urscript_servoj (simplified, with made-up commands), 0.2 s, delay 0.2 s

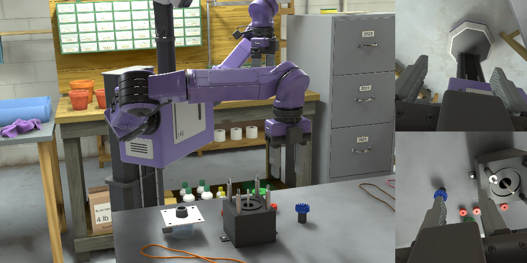R joints 127 42 59 83 -29 -109 114, 559 -264 167, 0 0 -100, -72 -69 0, 49. L joints 153 47 74 112 94 130 -161, 324 153 322, 0 0 -100, 0 -100 0, 94. Torso joints 683. Base. Camera 920 -1253 550, -50 82 -26, 86 51 -4
right: servoj([2.2108, 0.7417, 1.0353, 1.4430, -0.4987, -1.9044, 1.9920])
right: rq_move(123)
left: servoj([2.6703, 0.8140, 1.2981, 1.9627, 1.6428, 2.2664, -2.8088])
left: rq_move(0)
set_torso([0.683])
set_base([0.000, 0.000, 0.0000])

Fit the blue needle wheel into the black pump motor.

right: servoj([2.0697, 0.5873, 1.0540, 1.4521, -0.6159, -1.6925, 2.0407])
right: rq_move(115)
left: servoj([2.6695, 0.8127, 1.2989, 1.9620, 1.6438, 2.2655, -2.8075])
set_base([0.000, 0.000, -0.0002])
